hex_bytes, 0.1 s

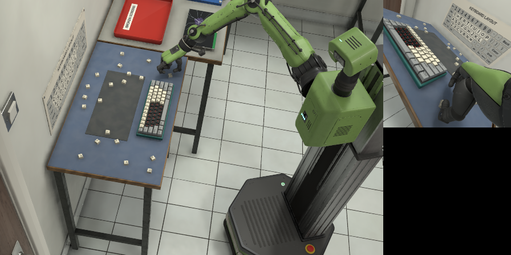R 53 1490 1448, -7 99 -7, -94 -9 -33, 21, tips 16 22 106, 17 71 107, 6 44 74, -10 40 66. Base. Camera 1517, 8 79 61, 99 -10 0

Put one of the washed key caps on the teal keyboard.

7EA7DF81683180D7E8C82800800800800800800800800800800800800800800800
